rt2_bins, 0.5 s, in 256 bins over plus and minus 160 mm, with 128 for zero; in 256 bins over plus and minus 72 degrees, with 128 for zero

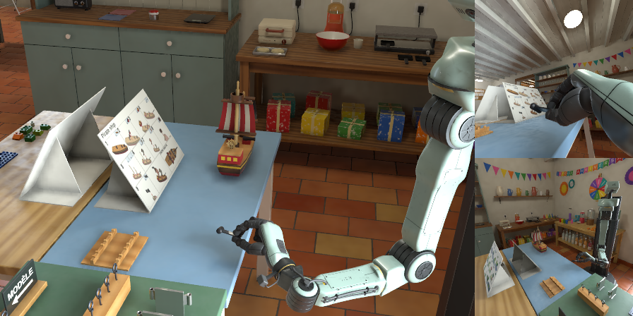R 581 -106 77, 67 -68 -29, -27 -59 76, 0, tips 20 42 150, 27 58 145, 5 62 147, -13 48 80. Base. Camera 740 1159 963, -11 -89 -45, -99 11 1

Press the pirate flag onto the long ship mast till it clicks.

0 138 127 135 170 120 133 255 128 128 128 128 128 128 128 128 128 128 128 128 128 128 128
